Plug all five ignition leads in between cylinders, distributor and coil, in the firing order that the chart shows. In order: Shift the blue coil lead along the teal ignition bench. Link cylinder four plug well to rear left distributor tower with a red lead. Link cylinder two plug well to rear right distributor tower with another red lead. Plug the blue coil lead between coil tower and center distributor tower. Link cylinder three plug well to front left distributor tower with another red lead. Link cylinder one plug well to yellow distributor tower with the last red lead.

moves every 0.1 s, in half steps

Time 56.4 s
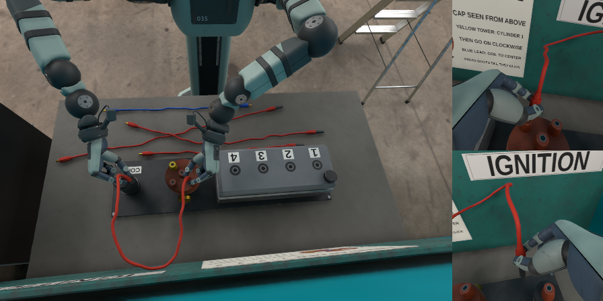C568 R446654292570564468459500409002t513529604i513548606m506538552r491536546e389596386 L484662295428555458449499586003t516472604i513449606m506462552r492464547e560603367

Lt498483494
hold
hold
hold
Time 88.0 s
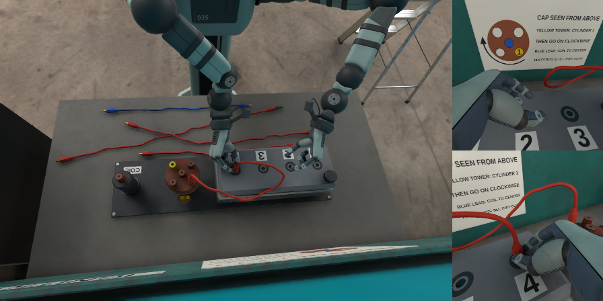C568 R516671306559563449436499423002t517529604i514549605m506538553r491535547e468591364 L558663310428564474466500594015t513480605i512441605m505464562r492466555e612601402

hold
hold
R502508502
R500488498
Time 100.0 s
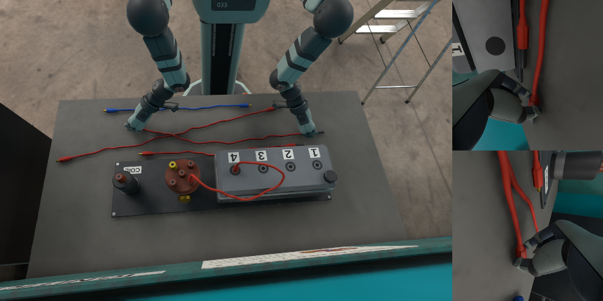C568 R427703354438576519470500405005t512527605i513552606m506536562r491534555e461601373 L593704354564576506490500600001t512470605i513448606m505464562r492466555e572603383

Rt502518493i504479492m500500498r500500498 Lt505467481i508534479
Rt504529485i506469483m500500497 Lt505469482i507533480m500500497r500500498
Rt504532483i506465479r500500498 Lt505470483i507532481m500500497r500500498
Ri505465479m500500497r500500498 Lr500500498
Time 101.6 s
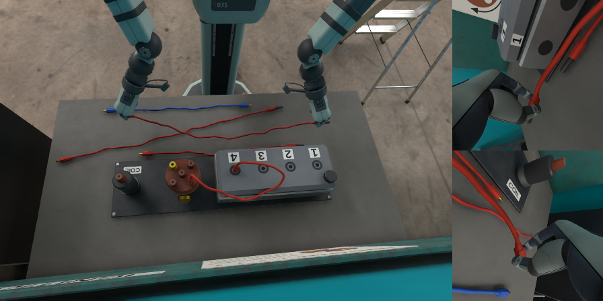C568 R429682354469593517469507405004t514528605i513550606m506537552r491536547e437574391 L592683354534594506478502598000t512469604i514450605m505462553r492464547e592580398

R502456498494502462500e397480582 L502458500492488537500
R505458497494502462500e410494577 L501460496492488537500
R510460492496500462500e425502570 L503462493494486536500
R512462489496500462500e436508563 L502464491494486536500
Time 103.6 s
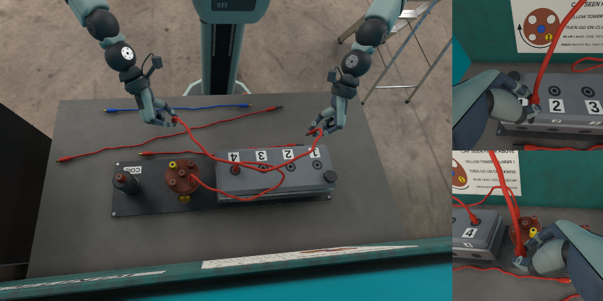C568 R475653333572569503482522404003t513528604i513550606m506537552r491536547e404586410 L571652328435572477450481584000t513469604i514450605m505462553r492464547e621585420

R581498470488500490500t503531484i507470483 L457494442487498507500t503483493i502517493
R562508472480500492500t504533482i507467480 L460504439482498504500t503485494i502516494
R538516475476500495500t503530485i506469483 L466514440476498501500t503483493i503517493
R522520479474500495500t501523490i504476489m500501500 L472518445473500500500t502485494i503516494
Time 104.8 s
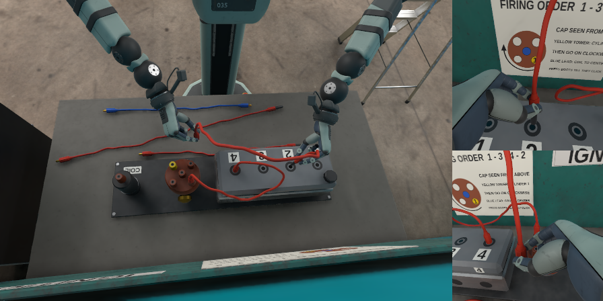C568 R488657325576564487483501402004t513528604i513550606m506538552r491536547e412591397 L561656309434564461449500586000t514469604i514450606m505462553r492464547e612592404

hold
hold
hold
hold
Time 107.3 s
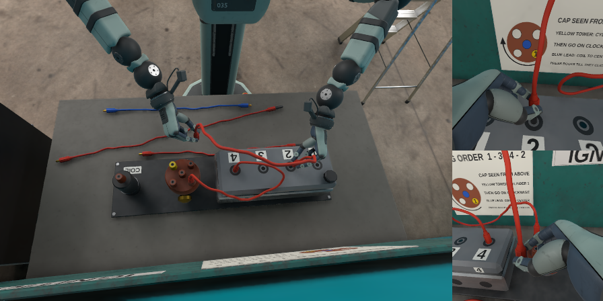C568 R488658325576564487483501402004t513528604i513550606m506538552r491536547e412591397 L562662309434564461449500586002t513471605i513448606m505462553r492464547e612596402

hold
hold
hold
L501496504
hold
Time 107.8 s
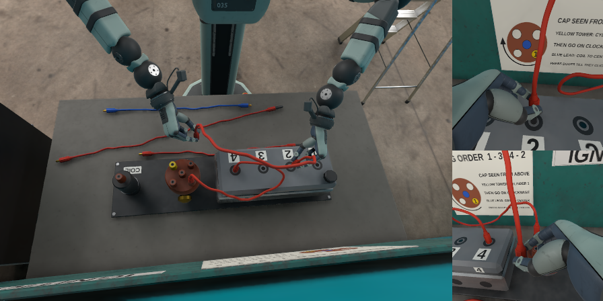C568 R488658325576564487483501402004t513528604i513550606m506538552r491536547e412591397 L562662309434564461449500586002t513471605i513448606m505462553r492464547e612595402

hold
hold
L497502505
L493508508
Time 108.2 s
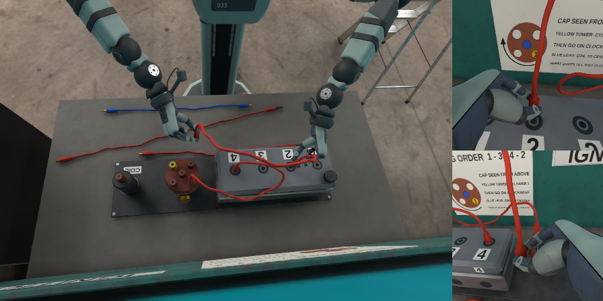C568 R488658325576564487483501402004t513528604i513550606m506538552r491536547e412591397 L561662309434564461449500586002t513471605i513448606m505462553r492464547e612595402

L493514508e501514494
L497518505
L501522504t502482493i504519492
L501528506t502478491i504522490
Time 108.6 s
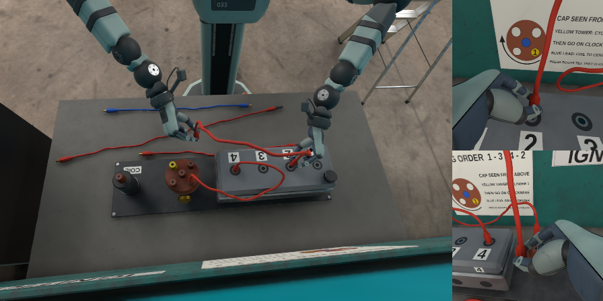C568 R488657325576564487483501402004t513528604i513550606m506538552r491536547e412591397 L561665310434564460449501586002t514470604i516449606m505462553r492464547e612598401

L499532506t501475489i504525488
L497530505t501473487i501529485
L497536507t502470485i504531483
L498542509t504467482i506534481
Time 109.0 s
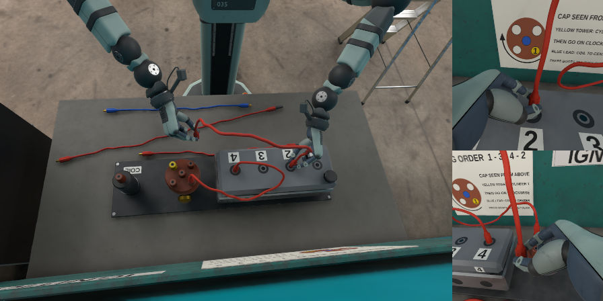C568 R488657325576564487483501402004t513528604i513550606m506538552r491536547e412591397 L561667310434562459448502586001t515469604i514448606m505462553r492464547e612599401

L498548509
L498554509
Li506534480
L496530509
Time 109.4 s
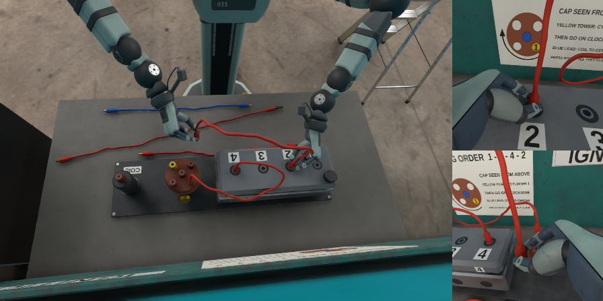C568 R488657325576564487483501401004t513528604i513550606m506538552r491536547e412591397 L561670310434562459448502586001t515469604i514448606m505462553r492464547e612601400

hold
hold
hold
hold
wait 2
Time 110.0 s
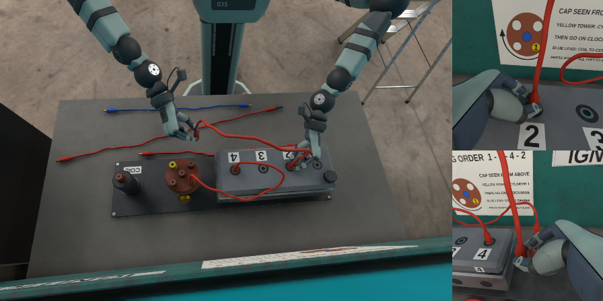C568 R488657325576564487483501402004t513528604i513550606m506538552r491536547e412591397 L561670310434562458448502586001t515468604i514448606m505462553r492464547e612602400

L499508504
L498490500
L498488500
hold
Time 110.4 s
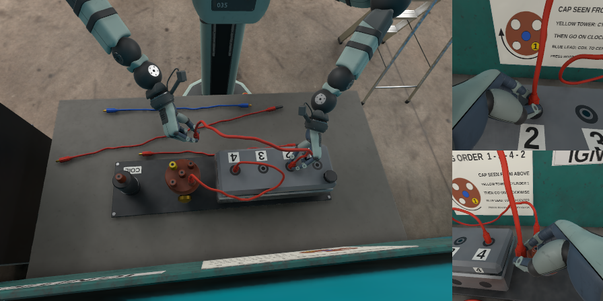C568 R488658325576564487483501402004t513528604i513550606m506538552r491536547e412591397 L561669310434564461449500586001t513469604i513448606m505462553r492464547e612600400

hold
hold
Lt504475488i505527488
Lt501491497i501510497
Lt501500500i501500500
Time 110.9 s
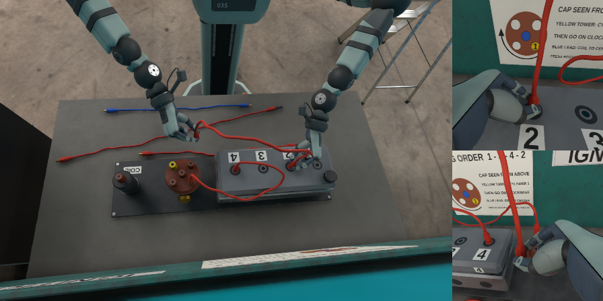C568 R488657325576564487483501402004t513528604i513550606m506538552r491536547e412591397 L561669310434564461449500586002t512470604i513447606m505462552r492464547e612599400

Lt501501500i501500500
Li501500500
Lt501500499i500500499
Lt501502499i500498499
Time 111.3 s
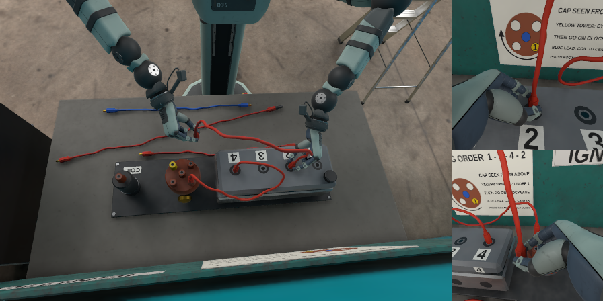C568 R488657325576564487483501402004t513528604i513550606m506538552r491536547e412591397 L561668310434564461449500586005t512471604i513445606m505462553r492464547e612599400

Lt501508500i500495499m500501503r500501502
Lt500509500i499494499m500500505r500501504
Lt500506501i499497500m500500506r500501504
Li500501500m500500505r500501505
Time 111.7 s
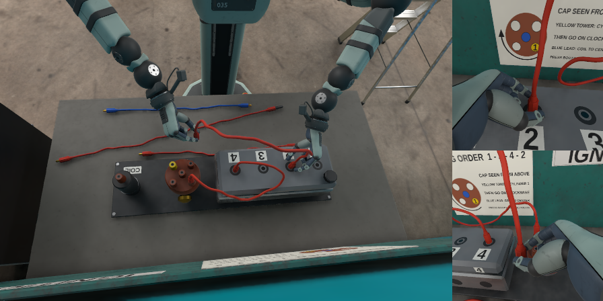C568 R488657325576564487483501402004t513528604i513550606m506538552r491536547e412591397 L561668310434564461449500586015t512479604i512440605m505463558r492465551e612599400

Rt502517494 Lm500500504r500501504
R498498500 Li500502500m500501503r500501504
R493498495 L503498503m500500502
R487496486498502500500 L508494507
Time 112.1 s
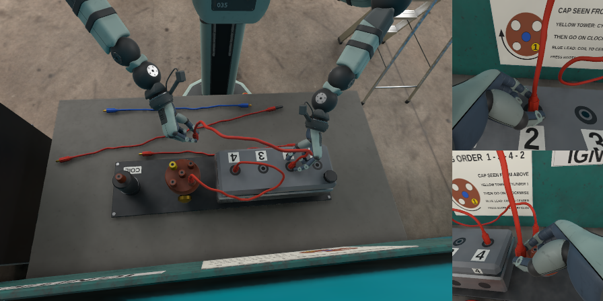C568 R487657324576564487483501402004t513528604i513550606m506538552r491536547e411591397 L561668310434564461449500586014t512480605i513442605m505463561r492466555e612599400

R474496473498506500500 L515486511m500500501
R462494459500510502500 L522480518
R454494451500512502500 L520476526500502500500
R452494447498512500500 L512472536500504502500
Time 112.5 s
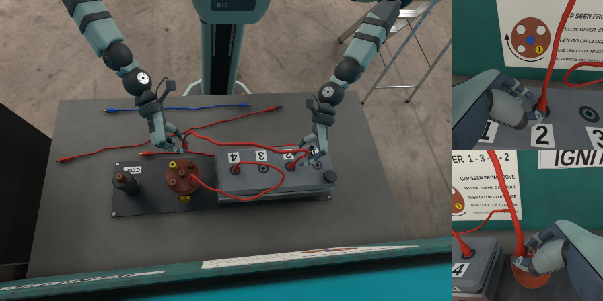C568 R479657314574564482476500403004t513528604i513550606m506538552r491536547e412591397 L565664314434564461450500586014t512480605i513442605m505464562r492466555e615597405

R449494446498512500500 L487470546500506500500
R451494445500512500500 L460470550500510500500
R464498448500510500500 L436470545500512500500
R477502452498508500500 L423470533500514500500
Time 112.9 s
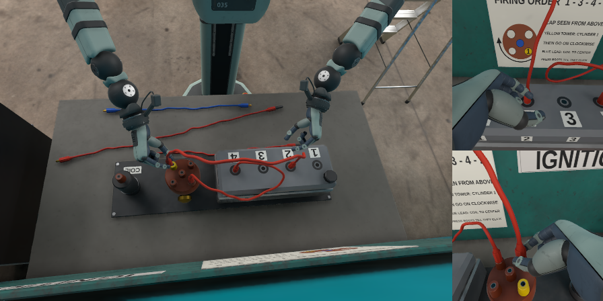C568 R471656303573564476469500405004t513528604i513550606m506538552r491536547e413593394 L555658323431564466456500590014t512480605i513442605m505464562r492466555e617592409

R495508458 L419472515500516500500e469482478
R509510467 L424472500500514500500e463486473
R516508478500502500500 L443478494500510500500
R512504487 L462484494500508500500
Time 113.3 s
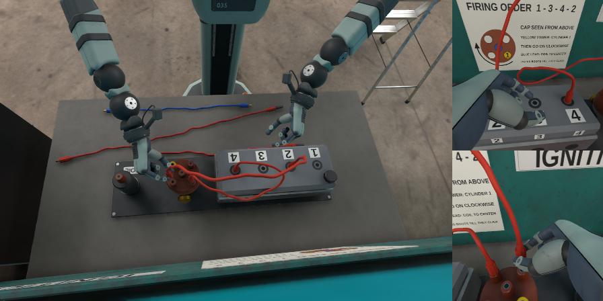C568 R472658296572564475467500406004t513528604i513550606m506538552r491536547e418595389 L541653323429564472464500593014t513480605i513442605m505464562r492466555e611589405

R505500497 L483490498
hold
hold
hold
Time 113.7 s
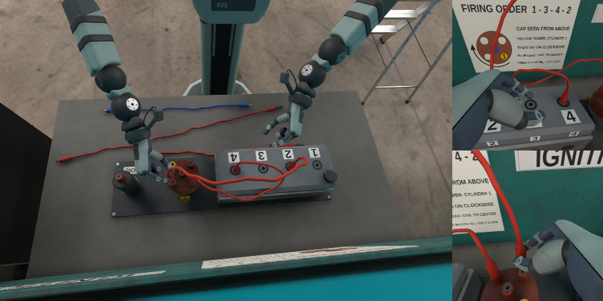C568 R472658295572564474467500406004t513528604i513550606m506538552r491536547e419595389 L540653323428564473465500594014t513480605i513442605m505464562r492466555e609588404

R500498502
hold
hold
hold
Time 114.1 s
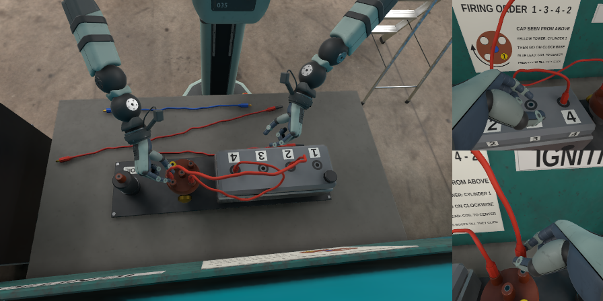C568 R472658295572564474467500406004t513528604i513550606m506538552r491536547e419595389 L540653323428564473465500594014t513480605i513442605m505464562r492466555e609588404

hold
L500500502
R500500502
R502506502
R502510502
R502512502
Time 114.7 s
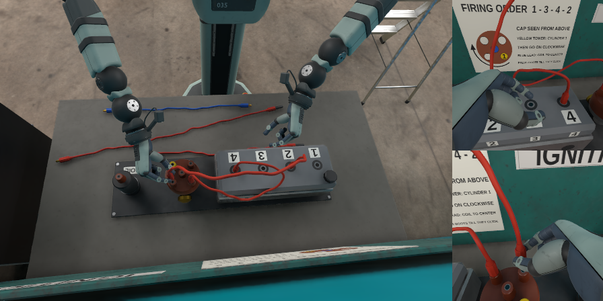C568 R472660295572564474467500406004t513528604i513550606m506538552r491536547e419596388 L540653323428564473465500594014t513480605i513442605m505464562r492466555e609588404

R502512502
R502512502
R502510502
R502510502
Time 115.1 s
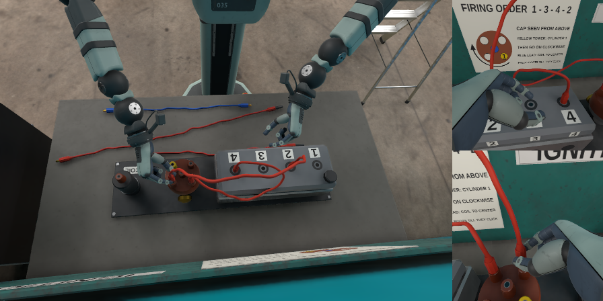C568 R473663295572564474467500406004t513528604i513550606m506538552r491536547e420597387 L540653323428564473465500594014t513480605i513442605m505464562r492466555e609588404

R502510502
R498508500
R498504498
R498504500
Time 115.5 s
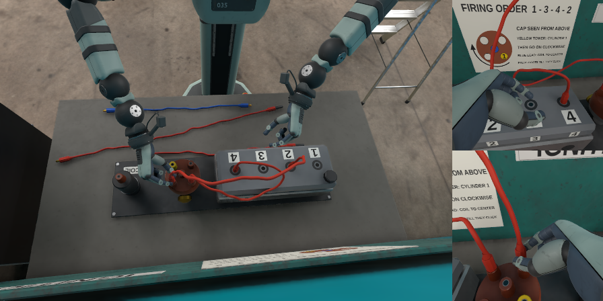C568 R473665295572564474467500406004t513528604i513550606m506538552r491536547e420599386 L540653323428564473465500594014t513480605i513442605m505464562r492466555e609588404

R500504502
R501506504
hold
Rt501519493i503482493
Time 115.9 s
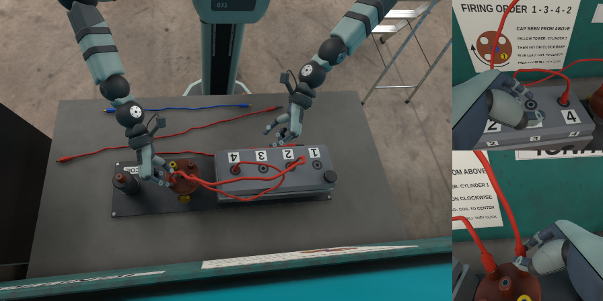C568 R473665294572564474467499406004t513528604i513550606m506538552r491536547e420599386 L540653323428564473465500594014t513480605i513442605m505464562r492466555e609588404

Rt502522491i504479491
Rt502525489i504475489
Rt503528486i506473486
R499504506t504532483i507468482
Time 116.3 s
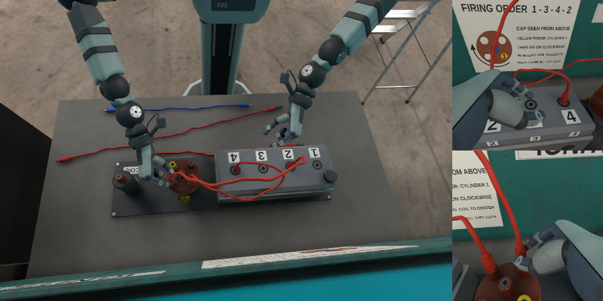C568 R473665294572564474467499406003t514529604i513550606m506538552r491536547e420599386 L540653323428564473465500594014t513480605i513442605m505464562r492466555e609588404

R498504509t504533482i507467480
R498508511
R498516511
R500524510 L501498504
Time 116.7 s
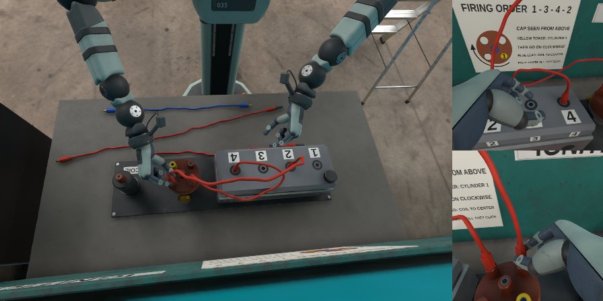C568 R472666295572564473466499406003t514530604i513551606m506538552r491536547e420599386 L540653323428564473465500594014t513480605i513442605m505464562r492466555e609588404

R500530510
R500532510
R500536510
R499542513t503531483i507466480
